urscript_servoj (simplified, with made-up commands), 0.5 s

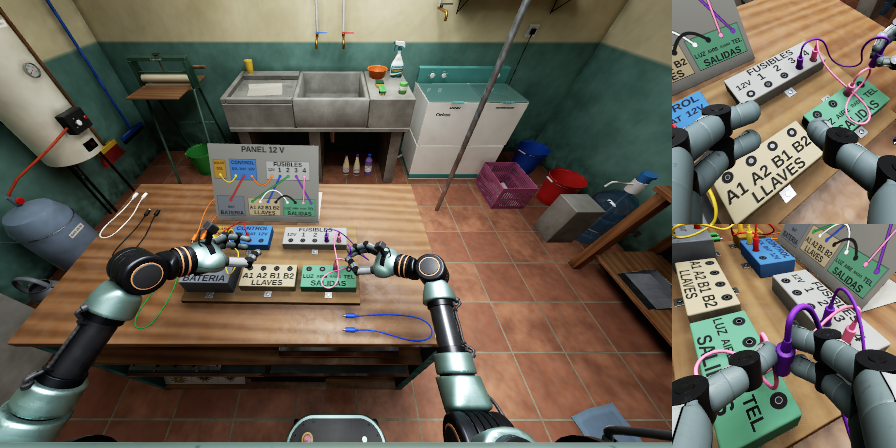R joints 4 -1 93 60 -66 12, 550 -45 137, 46 80 -39, 88 -45 13, 5, tips 0 -12 145, 12 9 146, -12 11 147. L joints -8 41 126 59 -56 72, 502 221 242, 63 -52 -57, -64 -77 0, 32, tips 0 25 145, 12 -24 146, -12 -24 147. Torso joints 836. Base. Head 0 48. Camera 130 2 746, 67 0 -74, 0 -100 0
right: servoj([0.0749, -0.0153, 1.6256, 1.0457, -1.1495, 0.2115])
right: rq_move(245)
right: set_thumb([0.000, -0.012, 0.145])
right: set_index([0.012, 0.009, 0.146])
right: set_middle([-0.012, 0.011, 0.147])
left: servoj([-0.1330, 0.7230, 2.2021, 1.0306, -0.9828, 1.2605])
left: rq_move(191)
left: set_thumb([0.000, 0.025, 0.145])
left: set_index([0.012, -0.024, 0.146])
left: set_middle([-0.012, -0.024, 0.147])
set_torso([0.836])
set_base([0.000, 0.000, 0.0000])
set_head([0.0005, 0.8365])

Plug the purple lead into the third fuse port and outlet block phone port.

right: servoj([0.0715, -0.0170, 1.6227, 1.0395, -1.1468, 0.2032])
right: rq_move(255)
right: set_thumb([0.000, 0.005, 0.136])
right: set_index([0.012, -0.003, 0.140])
right: set_middle([-0.012, -0.005, 0.140])
left: servoj([-0.1392, 0.7368, 2.2087, 1.0389, -0.9775, 1.2739])
left: rq_move(189)
left: set_middle([-0.012, -0.024, 0.146])
set_base([0.000, 0.000, 0.0002])
